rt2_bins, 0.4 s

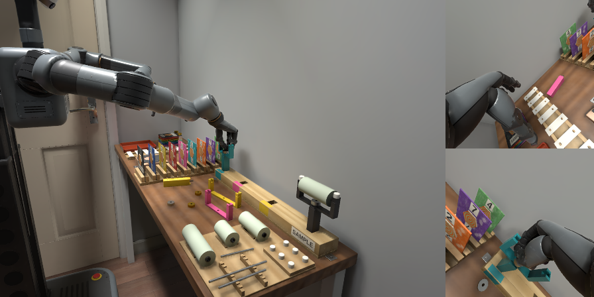R 701 -175 129, 3 -4 -100, 97 25 1, 0, tips 24 51 117, 25 59 125, 6 56 123, -13 42 59. L 562 291 207, 0 0 -100, -99 12 0, 96, tips 17 13 122, 29 -106 123, 6 -107 125, -18 -107 121. Base. Camera 200 -1204 476, 41 87 -29, 91 -42 2

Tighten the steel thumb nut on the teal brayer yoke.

0 128 128 128 128 128 128 156 125 107 131 129 138 130 128 137 130 128 127 133 128 128 128 128 128 128 0 128 128 128 128 128 128 128 128 128 128 128 128 128 128 128
